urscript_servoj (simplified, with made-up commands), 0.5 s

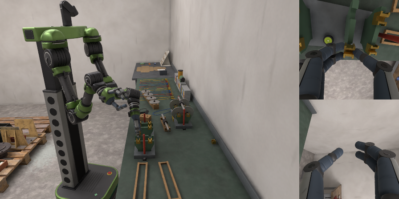R joints 25 15 132 0 -99 0, 604 -463 1259, 91 -42 -2, 2 -1 100, 24, tips 0 -21 145, 12 21 147, -12 20 147. L joints -40 36 68 23 -60 142, 595 -254 980, 16 -12 -98, 30 -94 17, 15, tips 0 16 145, 12 -16 146, -12 -16 146. Torso joints 679. Base. Camera 956 -1307 1600, -24 91 -35, 97 25 -2
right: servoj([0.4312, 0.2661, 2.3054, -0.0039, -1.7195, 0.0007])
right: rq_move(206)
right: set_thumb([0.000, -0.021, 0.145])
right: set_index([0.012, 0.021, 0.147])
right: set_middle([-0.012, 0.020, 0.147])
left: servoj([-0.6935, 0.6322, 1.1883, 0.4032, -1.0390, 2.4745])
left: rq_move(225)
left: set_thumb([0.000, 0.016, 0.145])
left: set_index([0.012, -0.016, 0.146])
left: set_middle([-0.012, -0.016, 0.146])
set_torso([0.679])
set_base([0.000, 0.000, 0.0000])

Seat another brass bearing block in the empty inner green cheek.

right: servoj([0.4312, 0.2642, 2.3059, -0.0036, -1.7165, 0.0011])
right: rq_move(205)
right: set_thumb([0.000, -0.022, 0.145])
right: set_index([0.012, 0.021, 0.146])
right: set_middle([-0.012, 0.021, 0.147])
left: servoj([-0.6904, 0.6100, 1.1993, 0.4333, -1.0028, 2.4446])
left: rq_move(255)
left: set_thumb([0.000, 0.000, 0.138])
left: set_index([0.012, -0.001, 0.140])
left: set_middle([-0.012, -0.001, 0.139])
set_base([0.000, 0.000, -0.0003])
